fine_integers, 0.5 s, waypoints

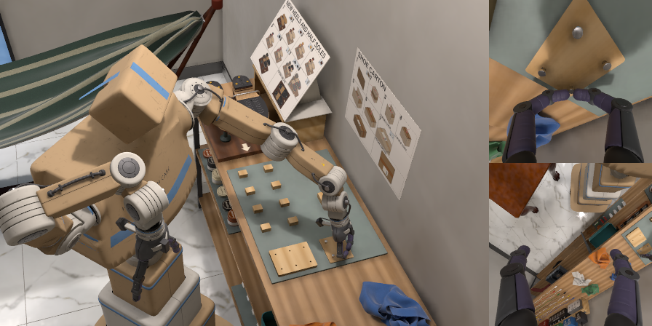R 280 -239 500, 0 0 -100, 0 100 0, 126, tips 0 -74 146, 0 74 147. L 545 382 19, 31 2 -95, -6 100 0, 4, tips 0 12 130, 0 -9 130. Base. Camera 818 -795 1619, -35 61 -72, 86 51 1
27954,-23910,50013,2,-31394,26,12610,0,-7443,14610,0,7371,14671,54511,38192,1912,-880,28227,165,417,0,1181,12968,0,-896,13018,0,0,0

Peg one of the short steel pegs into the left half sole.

27867,-23834,50038,4,-31411,19,12610,0,-7436,14613,0,7360,14675,54286,38343,2931,-879,28224,170,61,0,846,12850,0,-463,12897,33,-37,0
